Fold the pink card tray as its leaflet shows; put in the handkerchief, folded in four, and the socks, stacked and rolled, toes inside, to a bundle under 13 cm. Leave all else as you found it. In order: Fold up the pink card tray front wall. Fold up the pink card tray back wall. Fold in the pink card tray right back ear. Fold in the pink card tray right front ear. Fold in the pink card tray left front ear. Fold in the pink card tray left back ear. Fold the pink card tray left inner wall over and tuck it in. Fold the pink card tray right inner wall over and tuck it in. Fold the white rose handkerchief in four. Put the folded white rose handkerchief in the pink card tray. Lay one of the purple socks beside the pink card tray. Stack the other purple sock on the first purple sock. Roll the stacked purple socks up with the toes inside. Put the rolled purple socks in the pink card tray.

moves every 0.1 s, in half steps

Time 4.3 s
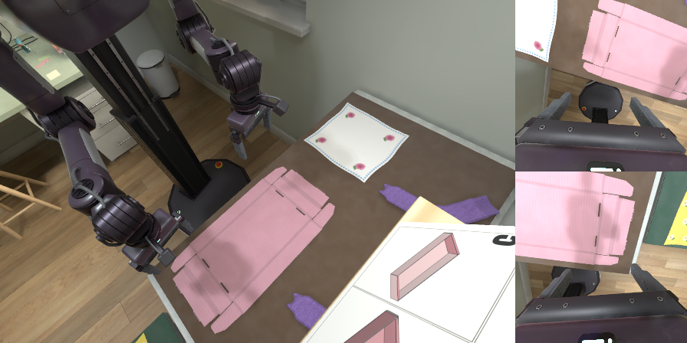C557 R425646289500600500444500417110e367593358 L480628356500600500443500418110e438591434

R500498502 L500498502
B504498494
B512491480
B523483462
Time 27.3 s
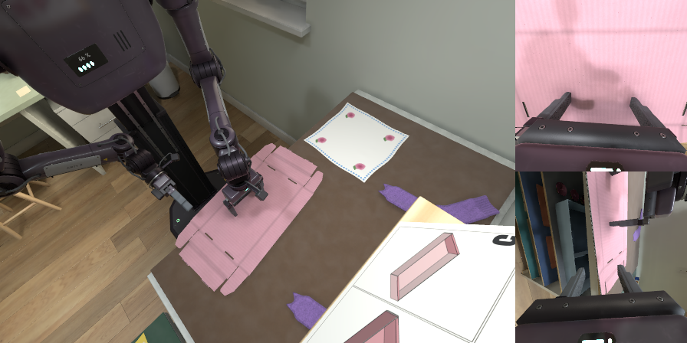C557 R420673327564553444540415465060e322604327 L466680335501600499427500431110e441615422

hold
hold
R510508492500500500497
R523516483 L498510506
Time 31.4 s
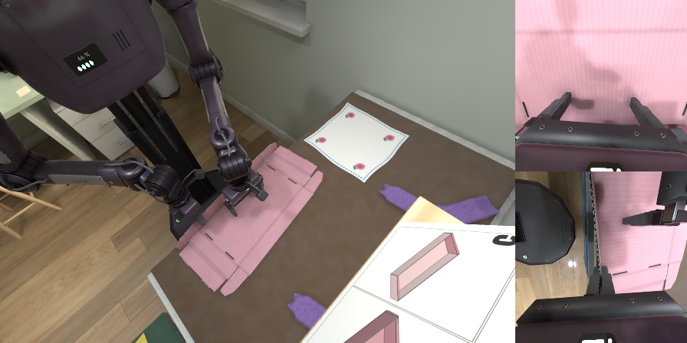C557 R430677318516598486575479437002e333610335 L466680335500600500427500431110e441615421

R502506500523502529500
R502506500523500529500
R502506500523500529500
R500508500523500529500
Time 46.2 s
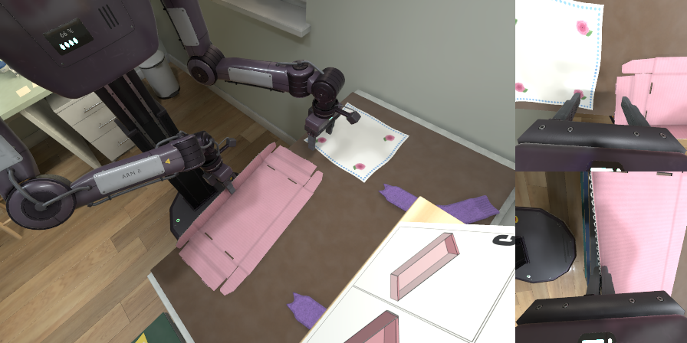C557 R452678344521596482573472438002e384589300 L528660377500600500427500432076e446604413

Re567456482
R498498502e566452486
R498490500498500498500e542466491
R496480498494502494500e512486492
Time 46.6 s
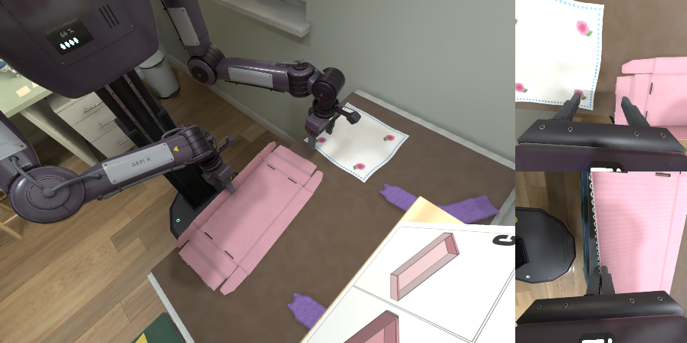C557 R452676344522596481572470438002e397580297 L529660377500600500427500432076e446604413

R492478490492512492500 L496498500
R491478478492526492500
R491478474492532492500
R491480472492534494500
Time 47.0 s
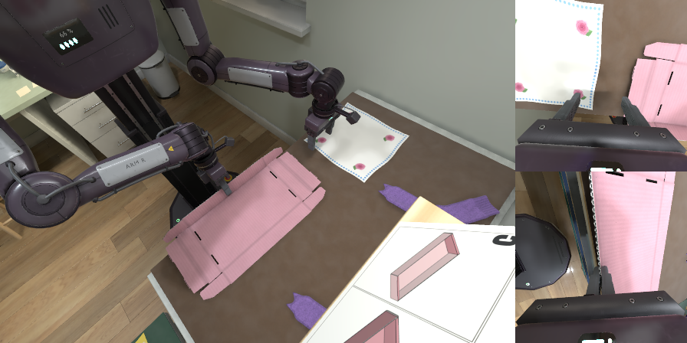C557 R450672340523593471557463427002e393583297 L528660376500600500427500432076e445604413

R493486474494534496500
R493496472498532498500
R493500472498532500500
R493498472500534500500
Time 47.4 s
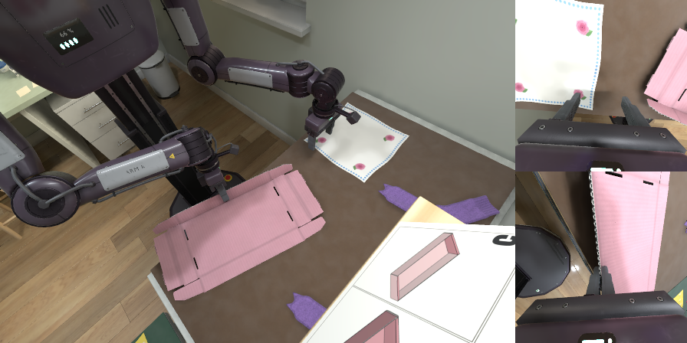C557 R449671333515592464536461415002e387588301 L528660377500600500427500432076e445604413

R493498474500534500500e489518520
R493500474498532500500e493516522
R495498474498532500500
R495498474500534500500
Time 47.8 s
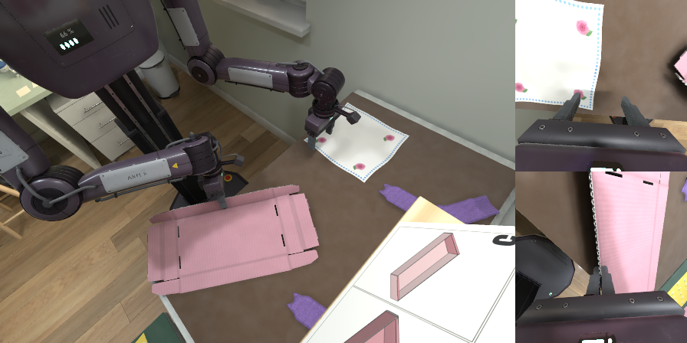C557 R448671328506592461516461409002e384593306 L528660377500600500427500432076e446604413

R497498476500534500500
R497498476500532498500
R497498474500532498500
R497498474498532500500
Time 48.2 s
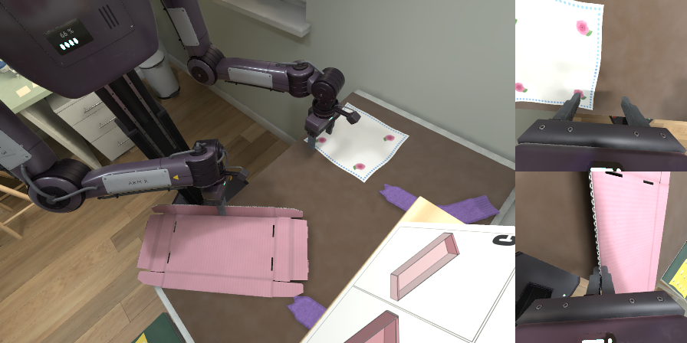C557 R448671321495592462489461409002e382596312 L528660377500600500427500432076e445604413

R499498478498532500500
R499498478498532500500
R499498478500532500500
R501498478500534500500
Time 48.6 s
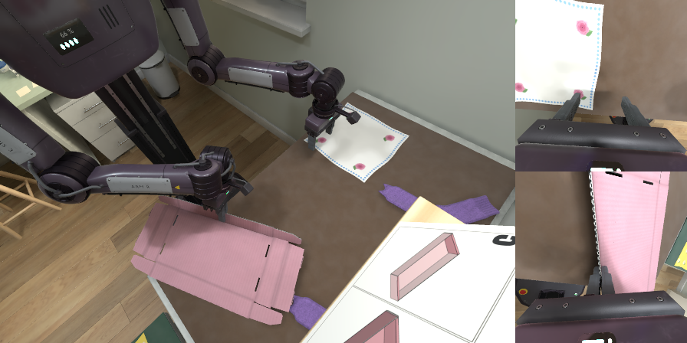C557 R448671317487592463469461413002e383598317 L528660377500600500427500432076e445604413

R501498480500534498500e520498513
R501498480500532498500e520496509
R503498480500532500500e518496509
R505498482498534500500e518494507
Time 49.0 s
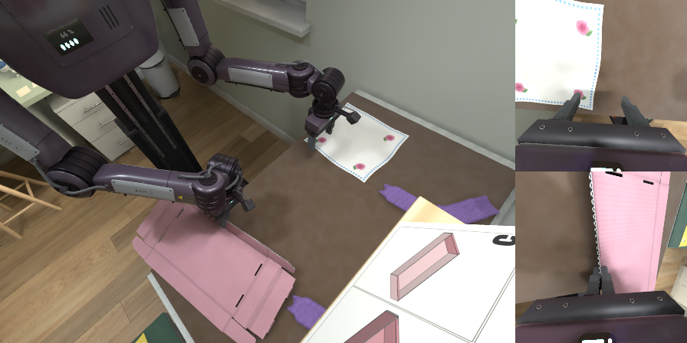C557 R449671312477592469445461426002e386598320 L528660376500600500427500432076e445604413

R505498482498532500500
R505498482500532500500
R507498484500532500500
R507498484500532500500
